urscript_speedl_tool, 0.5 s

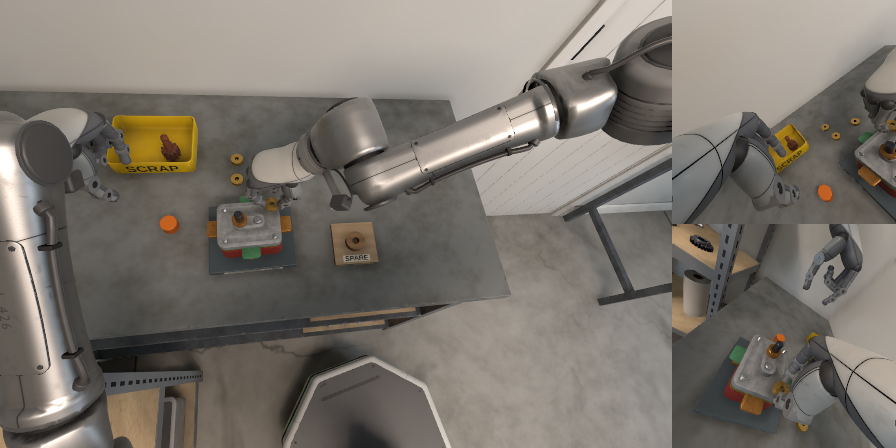R -32 555 279, 0 100 0, -100 0 6, 3, tips 17 39 132, 17 70 134, 7 47 73, -11 44 64. L -252 457 259, 10 99 1, 0 1 -100, 29, tips 13 -20 134, 16 -82 136, 7 -47 80, -11 -44 71. Base. Camera 1506, 14 91 40, 99 -15 0

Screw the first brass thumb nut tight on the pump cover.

speedl(in_tool([0.001, 0.000, 0.000, 0.01, 0.00, 0.58]), a=5) # right
rq_move(255) # right
set_thumb([0.000, 0.000, 0.000]) # right
set_index([0.000, 0.000, 0.000]) # right
set_middle([0.000, 0.001, -0.006]) # right
set_ring([0.000, 0.004, -0.006]) # right
speedl(in_tool([0.000, 0.000, 0.000, 0.00, 0.00, 0.00]), a=5) # left
rq_move(185) # left
set_thumb([0.000, 0.000, 0.000]) # left
set_index([0.000, 0.000, 0.000]) # left
set_middle([0.000, 0.000, 0.000]) # left
set_ring([0.000, 0.000, 0.000]) # left
set_base([0.000, 0.000, 0.000])
